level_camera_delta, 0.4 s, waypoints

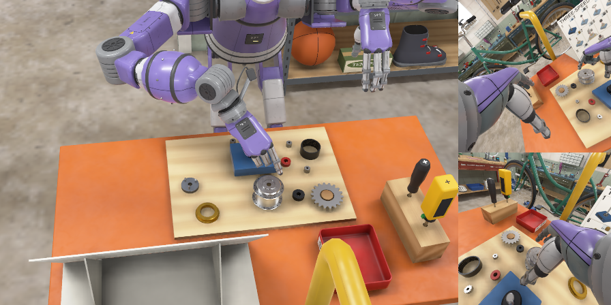R 115 990 865, 33 93 17, 46 0 -89, 60, tips 15 -5 124, 15 98 126, 6 43 74, -10 40 66. L 320 817 979, 0 100 0, -10 0 99, 96, tips 15 12 123, 21 -106 124, 4 -106 125, -13 -107 122. Camera 1119, 2 75 66, 100 -2 0

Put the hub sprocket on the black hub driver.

R616545455499494500500t500501500i500500500m500500500r500500500 L500500500500500500500
